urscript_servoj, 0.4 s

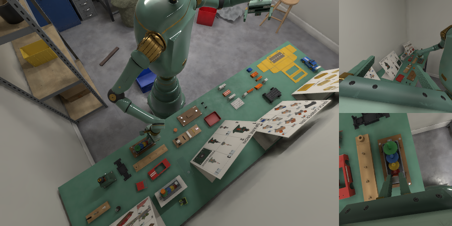R joints -32 48 14 106 59 -107 -24, 183 -568 53, -18 -41 -90, -90 43 -2, 19. L joints 36 57 -6 103 -68 83 -96, 437 249 520, 17 -98 -7, -93 -14 -34, 110. Torso joints 433. Base. Camera 398 -698 1092, -17 34 -93, 87 49 2
servoj([-0.5614, 0.8368, 0.2388, 1.8546, 1.0338, -1.8684, -0.4121]) # right
rq_move(211) # right
servoj([0.6292, 0.9888, -0.1019, 1.8041, -1.1832, 1.4484, -1.6669]) # left
rq_move(0) # left
set_torso([0.433])
set_base([0.000, 0.000, 0.0000])

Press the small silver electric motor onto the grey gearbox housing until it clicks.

servoj([-0.5772, 0.8311, 0.2754, 1.8882, 1.0603, -1.9117, -0.4042]) # right
rq_move(234) # right
servoj([0.6253, 0.9882, -0.1015, 1.8038, -1.1833, 1.4482, -1.6700]) # left
set_torso([0.434])
set_base([0.000, 0.000, 0.0001])
